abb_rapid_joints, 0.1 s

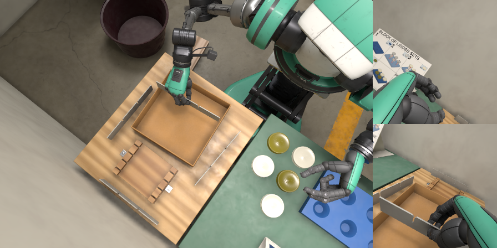R joints 8 58 31 133 79 -81 25, 445 -282 122, 6 32 -94, 98 15 11, 0, tips 15 39 124, 24 54 125, 6 53 125, -10 42 57, -22 41 52. L joints 74 54 -23 143 44 -90 124, 496 134 332, 63 -69 -36, -75 -66 -5, 21, tips 15 -28 125, 23 -64 126, 6 -65 125, -10 -40 66, -22 -39 60. Torso joints 151. Base. Camera 678 -101 990, -18 -15 -97, -60 80 -1
T_ROB_R: MoveAbsJ [7.9,58.0,31.3,133.5,79.3,-81.0,25.4], vmax, fine, tool0;
T_ROB_R: g_MoveTo 0.0;
T_ROB_R: Set_thumb [15.1,39.2,124.2];
T_ROB_R: Set_index [23.7,54.3,125.1];
T_ROB_R: Set_middle [5.8,52.7,124.9];
T_ROB_R: Set_ring [-9.9,42.2,57.0];
T_ROB_R: Set_little [-21.5,40.8,52.0];
T_ROB_L: MoveAbsJ [74.3,54.3,-23.2,142.6,43.9,-89.8,124.4], vmax, fine, tool0;
T_ROB_L: g_MoveTo 21.4;
T_ROB_L: Set_thumb [15.2,-28.3,124.8];
T_ROB_L: Set_index [23.5,-64.4,125.5];
T_ROB_L: Set_middle [6.5,-64.9,125.3];
T_ROB_L: Set_ring [-9.6,-40.4,66.2];
T_ROB_L: Set_little [-21.5,-38.9,60.1];
Set_torso [151.3];
Set_base [0.0,0.0,0.0];

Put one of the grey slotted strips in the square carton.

T_ROB_R: MoveAbsJ [7.2,57.9,30.0,133.8,77.6,-80.1,26.0], vmax, fine, tool0;
T_ROB_R: Set_thumb [15.4,45.6,122.1];
T_ROB_R: Set_index [22.5,51.7,124.3];
T_ROB_R: Set_middle [5.9,49.1,123.0];
T_ROB_R: Set_ring [-10.1,41.6,57.5];
T_ROB_R: Set_little [-21.2,40.8,52.0];
T_ROB_L: g_MoveTo 21.1;
T_ROB_L: Set_thumb [15.1,-28.4,124.8];
T_ROB_L: Set_middle [6.5,-64.9,124.6];
T_ROB_L: Set_ring [-9.5,-40.3,66.2];
T_ROB_L: Set_little [-21.3,-39.0,60.2];
Set_base [0.0,-0.1,0.0];
